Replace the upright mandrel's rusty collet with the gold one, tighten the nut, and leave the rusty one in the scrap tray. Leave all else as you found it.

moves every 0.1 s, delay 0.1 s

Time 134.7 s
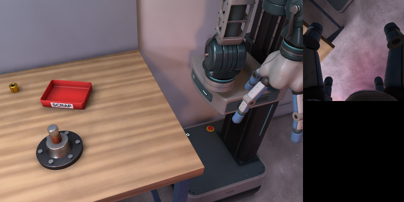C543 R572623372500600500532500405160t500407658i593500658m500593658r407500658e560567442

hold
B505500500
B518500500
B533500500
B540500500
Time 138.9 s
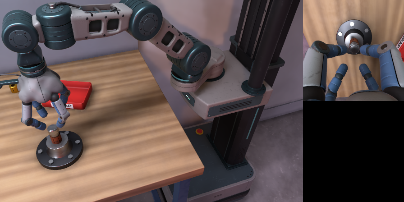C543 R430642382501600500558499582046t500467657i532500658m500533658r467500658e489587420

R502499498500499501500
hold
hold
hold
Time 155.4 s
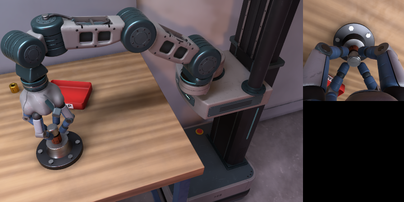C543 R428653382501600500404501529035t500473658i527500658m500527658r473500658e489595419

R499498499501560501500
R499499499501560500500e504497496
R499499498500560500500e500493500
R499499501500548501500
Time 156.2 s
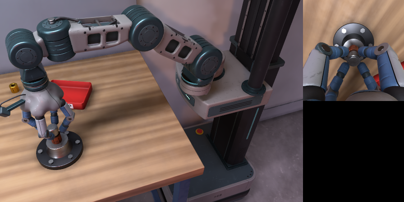C543 R428653382500600500494500600035t500473658i527500658m500527658r473500658e491593416

hold
hold
R500500500
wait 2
R500500500500499500500t500506500i494500500m500494500r506500500
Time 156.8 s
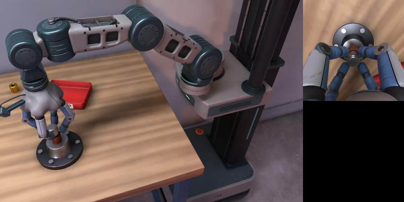C543 R428653382500600500493500600035t500473658i527500658m500527658r473500658e491593416

R500500500500498500500
R500500500500497500500t500506500i494500500m500494500r506500500
R500500500500497500500t500502499i498500499m500499499r502500499
R500500500500496500500t500506497i491500496m500492496r509500496
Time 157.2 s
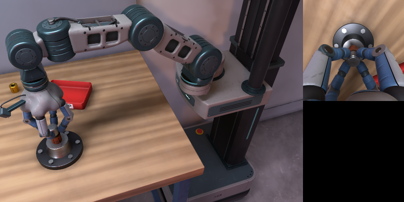C543 R428653382500600500490500599026t500478658i522500659m500523658r477500659e491593416

R500500500500493500500t500511495i484500492m500484492r516500492
R500500500500483500500t500514493i479500489m500479489r521500489
R501499500500471500500m500480490
R500499500500457500500
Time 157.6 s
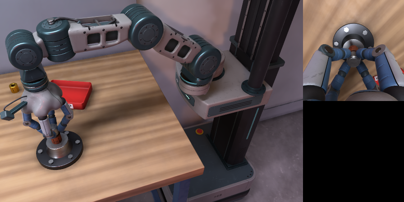C543 R428653382500600500466500594023t500479657i521500657m500521657r479500657e491592417

R500499500500446500500t500512494
R500499500500441500500
R500499500500440500500
R500499500500440500500
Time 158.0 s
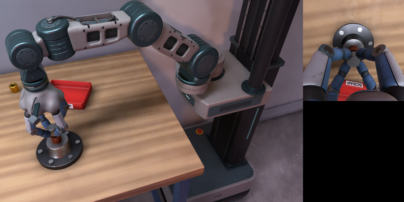C543 R428653382500600500408500539023t500479657i521500657m500521657r479500657e491590418

R500499500500441500500
R500499500500441500500
R500499500500440500500
R500499500501440500500e498499499
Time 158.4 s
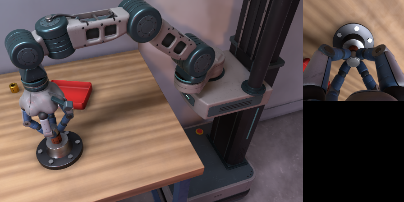C543 R428653382500600500411500454023t500479657i521500657m500521657r479500657e490588420

R500499500501441500500
R500499500500441500500
R500499500500440500500
R500499500500440500500e498499502
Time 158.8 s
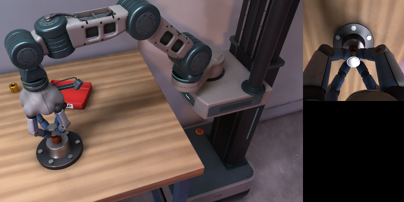C543 R428653382500600500479500402023t500479657i521500657m500521657r479500657e489587421

R500499500500441500500
R500499500500441500500
R500499500500440500500
R500499499500440500500
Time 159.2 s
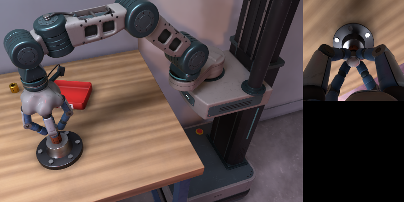C543 R428653382500600500561500421023t500479657i521500657m500521657r479500657e488586423

R500499499500440500500
R500499500500440500500
R500499500500441501500
R500499500500441500500
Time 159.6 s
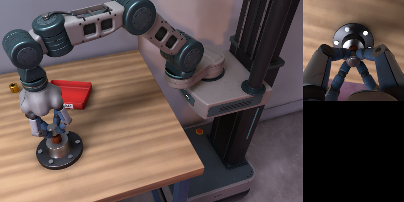C543 R428653382500600500600500496023t500479657i521500657m500521657r479500657e486585425

R500499500500444500500e498499503
R500499500499464500500
hold
R500499500500498500500
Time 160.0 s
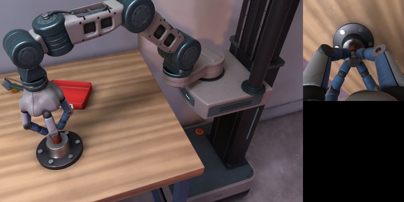C543 R428653382500600500588500548023t500479657i521500657m500521657r479500657e485585426

hold
hold
R500499499500502500500t500509496i485500493m500485493r515500493
R500499499500505500500t500503499i495500498m500495498r505500498
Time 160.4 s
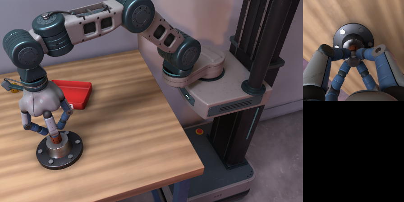C543 R428653382500600500588500547023t500479657i521500657m500521657r479500657e485585425

R500499500500513500500t500499500i501500500m500501500r499500500
R500500500500524500500t500497500i503500500m500503500r497500500
R500500500500540500500t500496500i504500500m500504500r496500500
R500500500500553500500
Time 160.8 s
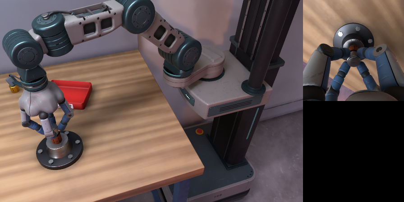C543 R428653382500600500599500514030t500476657i524500658m500524657r476500657e486585425

R501500500500559500500
R500500500500561500500t500499500i501500500
R500500500500561500500r499500500e506503493
R500500500500561500500t500499500
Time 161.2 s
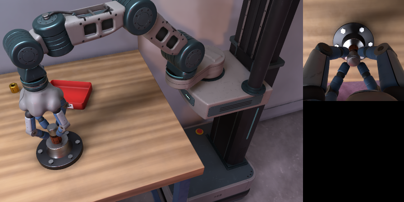C543 R428653382500600500574500432034t500474657i526500658m500526658r474500658e487586423

R501500500500561500500i501500500
R500500501500561500500
R500500501500561500500
R500500500500561500500m500501500
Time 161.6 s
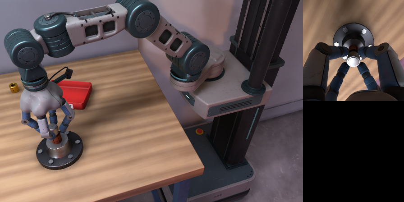C543 R428653382500600500493500400034t500473657i527500658m500526658r473500658e489587421

R500500500500561500500
R500500500500561499500e501507495
R500500500500560499500
R500500500500560500500
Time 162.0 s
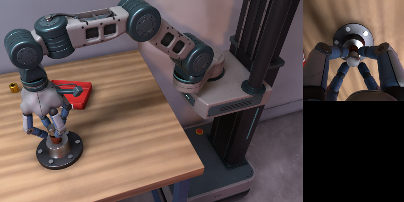C543 R428653382500600500418500443035t500473657i527500658m500527658r473500658e490589419

R500500501500561500500
R500499501500561500500
R500500500500561500500e502507495
R499500500500561500500
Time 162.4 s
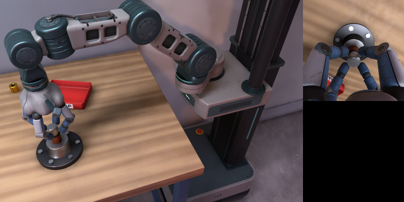C543 R428653382500600500404500528035t500473657i527500658m500527658r473500658e490590418

R500500500500561500500
R500500500500561500500
R500500500500561500500e500502499
R500500499500556500500e499496503
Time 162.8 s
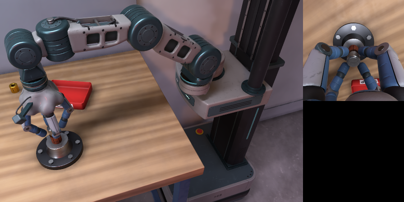C543 R428653382500600500462500593035t500473657i527500658m500527658r473500658e491593416

R500500501500536500500
hold
hold
hold
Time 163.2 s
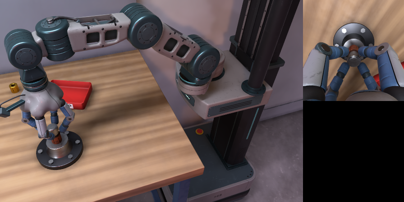C543 R428653382500600500493500600035t500473657i527500658m500527658r473500658e491592417

R499500500500500500500
R500500500
Rt500505500i494500500m500495500r505500500
R500500501500498500500
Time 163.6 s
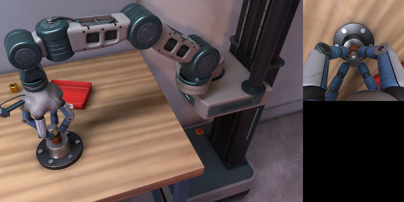C543 R428653382500600500494500600033t500474657i526500658m500526658r474500658e491592417

R500500500500497500500t500505500i494500500m500495500r506500500
R500500500500497500500t500505500i499500499m500495500r506500500
R500500500500497500500t500502499i495500498m500496498r504500498
R500500500500496500500t500507496i486500494m500488494r511500494
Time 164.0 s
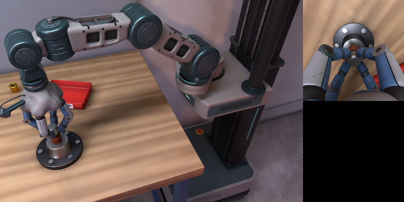C543 R428653382500600500489500599026t500478658i523500658m500523658r478500658e491592417

R499500500500489500500t500509495i483500492m500485492r514500492
R500499500500477500500m500486493
R500499500500463500500i485500493
R500499500500451500500m500486493r515500493
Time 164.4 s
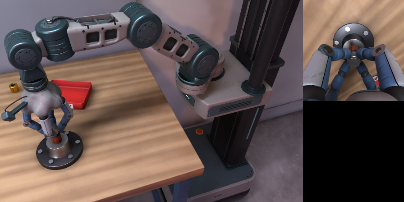C543 R428653382500600500458500591023t500479657i521500657m500522657r479500657e491591417

R500499500499443500500t500510496i483500492m500484492r516500492e500498504
R500499500499440500500t500511495i481500490m500482491r518500491
R500499500500440500500i480500489m500481490r519500490
R500499500500440500500t500511494i480500490
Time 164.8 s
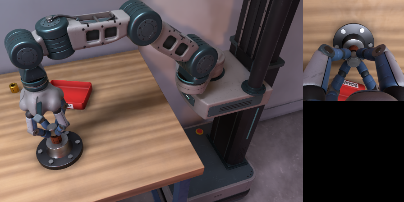C543 R428653382500600500404500528023t500479657i521500657m500521657r479500657e490590418

R500499500500441500500
R500499500500441500500
R500498500500440500500
R500498500500440500500
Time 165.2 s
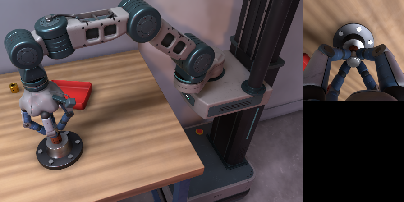C543 R428653382500600500417500445023t500479656i521500657m500521657r479500657e490588420

R500499500500440500500
R500499499500440500500
R500498499500441500500
R500498500500441500500
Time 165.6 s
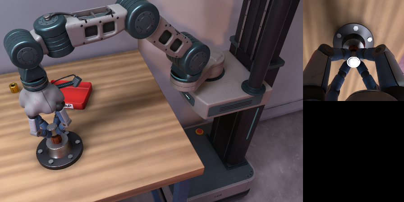C543 R428653382500600500489500401023t500479656i521500657m500521657r479500657e488587422

R500499500500440500500
R500498500500440500500
R500498500500441500500
R500499499500441501500
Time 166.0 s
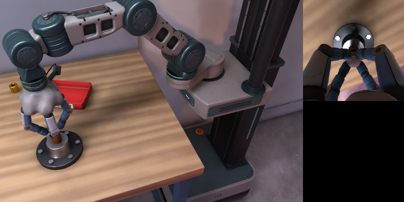C543 R428653382501600500569500428023t500479656i521500657m500521657r479500657e486586424

R500498500500440501500
R500498500500440500500
R500498500500440500500
R500498500499440500500
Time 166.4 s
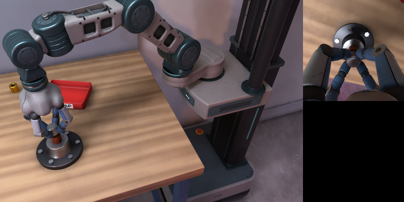C543 R428653382500600500600500508023t500479656i521500657m500521657r479500657e485585426

R500498500499454500500
R500499500500477500500
hold
hold
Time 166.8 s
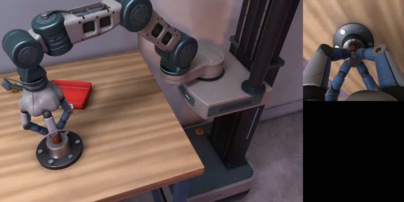C543 R428653382500600500588500548023t500479656i521500657m500521657r479500657e484585427

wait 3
R500498500
hold
hold
R500498500500502500500t500505498i489500496m500490496r510500496
R500498500500505500500t500499500i499500500m500499500r501500500
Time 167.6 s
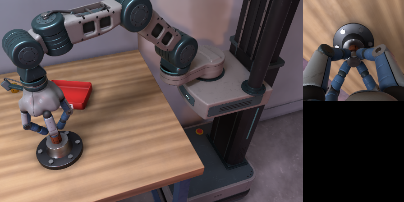C543 R428652382500600500588500547023t500479656i521500658m500522657r479500657e484585427

R500498500500513500500t500498500i502500500m500502500r498500500
R500499501500523500500t500497499i503500499m500503499r497500499
R500499501500539500500t500498500e505499495
R500500500500553500500t500498500
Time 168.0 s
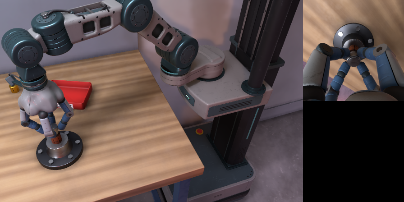C543 R428652382500600500599500514030t500476656i524500657m500525657r476500657e485585426

R501500499500559500500t500500501i501500500m500501500r499500500
R500501500500561500500t500499500i502500500r498500500
R500500501500561500500t500499500
R500500500500561500500t500498500m500501500
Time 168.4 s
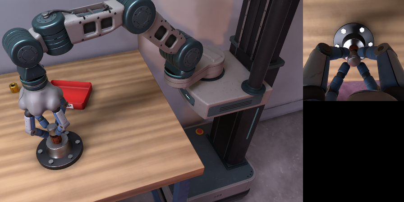C543 R428652382500600500574500432032t500475657i526500657m500525657r474500657e486585424

R500500500500561500500m500501501r499500501
R500500500500561500500t500499501
R500500500500561500500e504504493
R500500500500561499500
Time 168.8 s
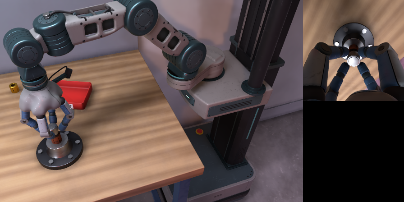C543 R428652382500600500493500400034t500473657i527500657m500527658r473500658e488586422

R500500500500561499500
R500500501500561500500
R500500500500560500500
R500499500500560500500e503505494
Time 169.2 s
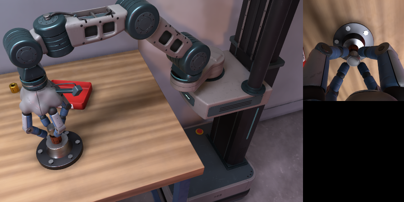C543 R428652382500600500418500443034t500473658i527500657m500527658r473500658e489587421

R500500501500561500500
R501500500500561500500
R500500500500561500500
R499500501500561500500
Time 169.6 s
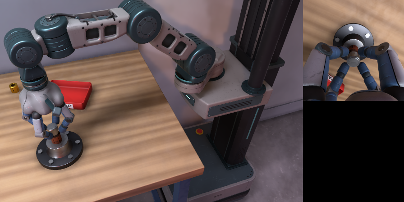C543 R428652382500600500404500529034t500473658i527500657m500527658r473500658e490589419

R500500500500561500500
R500500500500561500500
R500500500500561500500
R500499500500556500500
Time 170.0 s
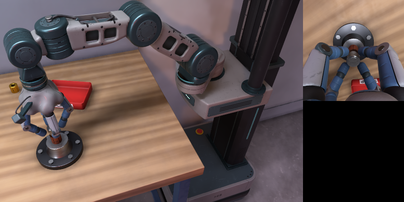C543 R428652382500600500463500593034t500473658i527500657m500527658r473500658e490591417

R500500500500536500500
hold
R500500500500502500500
hold
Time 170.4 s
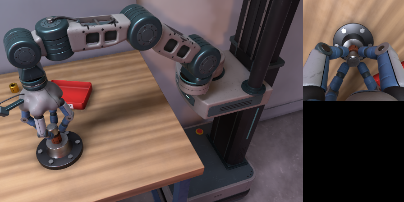C543 R428652382500600500494500600034t500473658i527500657m500527658r473500658e491593417

Rt500505500i495500500m500494500r505500500
R500500500500498500500
Rt500505500m500494500r506500500
R501500500500497500500t500505500i495500500m500499500r506500500
R501500500500497500500t500500499i495500500r500500499
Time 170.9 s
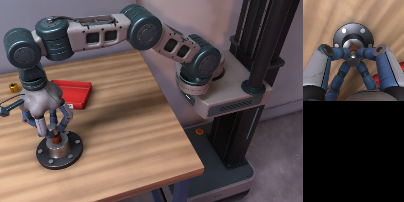C543 R428652382500600500492500600026t500478658i522500657m500522658r477500658e491592417

R500500500500496500500t500504498i496500498m500493497r506500497
R500500500500493500500t500509496i488500494m500485493r513500494
R500500500500483500500t500512494i483500491m500480490r519500491
R500499500500471500500t500510496i487500493m500484493r515500493
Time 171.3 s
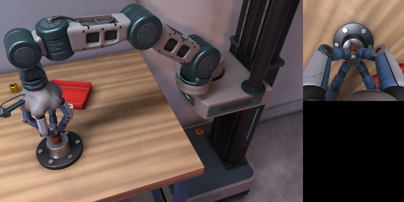C543 R428652382500600500483500598023t500479657i521500657m500521658r478500658e491592417

R500499500500456500500t500510496i486500493m500483493r515500493
R500499500500446500500t500511495i484500492m500481491r517500492
R500499500500441500500t500512494i482500490m500480489r519500490
R500499500500440500500t500513494i481500490m500479489r520500490
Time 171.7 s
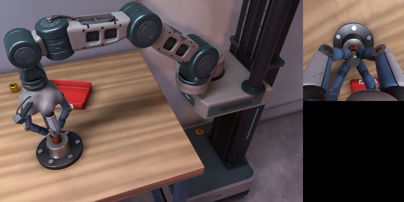C543 R428652382500600500425500566023t500479657i521500657m500521658r479500657e490590418

R500498500500441500500
R500498500500441500500
R500498500500440500500e498496504
R500498500500440500500
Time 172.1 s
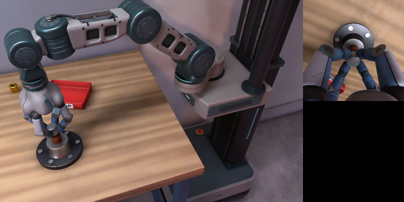C543 R428652382500600500401500485022t500479657i520500657m500521658r479500657e490588419

R500498500500440500500
R500498500500440499500e497499503
R500498500500441499500
R500498500500441500500
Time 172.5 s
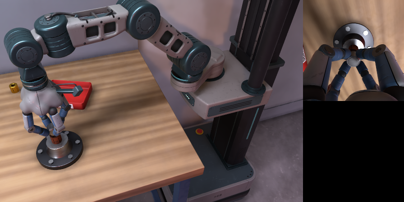C543 R428652382500600500448500414022t500479657i520500657m500521658r479500657e489587421

R500498500500440500500
R500497500500440500500
R500497500500441500500
R500497500500441500500e498499503
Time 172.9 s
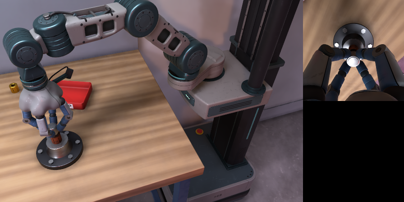C543 R428652382500600500533500405022t500479657i521500657m500521658r479500657e487586423

R500497500500440500500
R500497500500440500500
R500497500499440500500
R500497500499441500500
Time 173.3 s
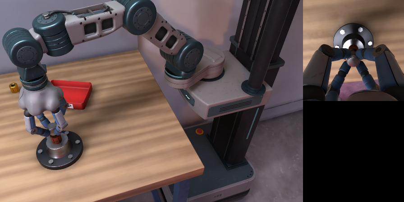C543 R428652382500600500593500465022t500479657i521500657m500521658r479500657e486585425

R500499500500441500500
R500500500500444500500e499500501
R500500501500465500500
R501499501500487500500
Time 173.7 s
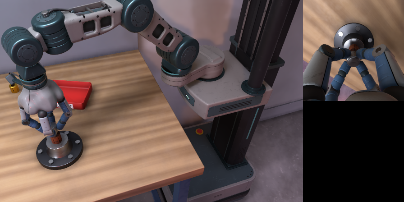C543 R428651382500600500590500544022t500479657i521500657m500521658r479500657e485585426

hold
R500500500t500509496i487500494m500485493r514500494
R500499500
R501490501
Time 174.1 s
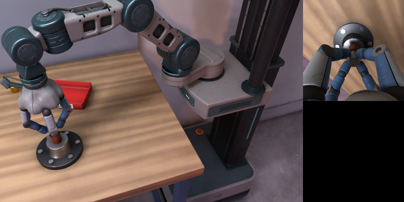C543 R428651382500600500588500548023t500479657i521500657m500521658r479500658e485585426

R504483505500501500500i487500493
R513485513500507500500
R523493523500514500500i486500493m500484492r515500493
R531501532500518500500t500511495i484500492m500482491r517500491
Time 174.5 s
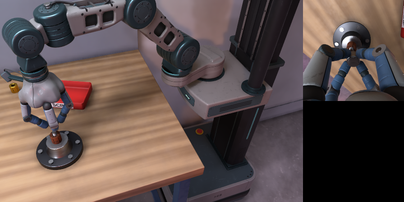C543 R432646386500600500591500542023t500479657i521500657m500521658r479500658e491579431

R535507536500518500500t500512494i482500491m500480490r519500490
R535513537501518500500t500513494i481500490m500479489r520500490
R534518536501519499500
R528528529501519499500
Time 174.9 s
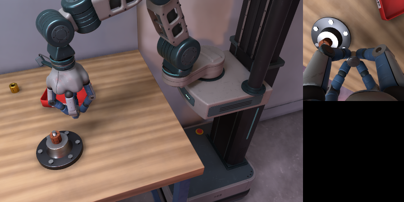C543 R446650401499600500599501516022t500479657i521500657m500521658r479500657e506569443

R520537521500518499500
R511541511500515499500
R504538504501511499500
R501531501501506500500
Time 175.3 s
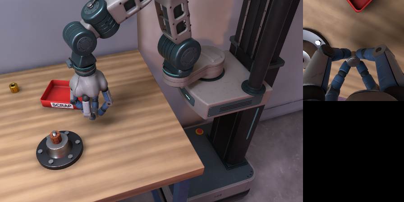C543 R453666408500600500600500491022t500479657i521500657m500521658r479500657e506569443

R501523500
R501511501
R500503500
hold
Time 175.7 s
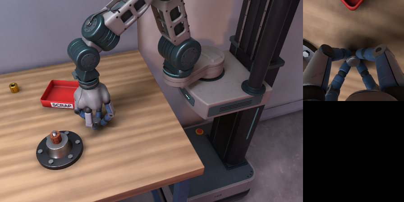C543 R453674408500600500599500488022t500479657i521500657m500521658r479500657e504570442

hold
R500501500500501500500t500509496i486500493m500484492r515500493
R500500500500502500500t500503499i495500498m500494498r505500498
R500499500500502500500t500499500i501500500m500501500r499500500
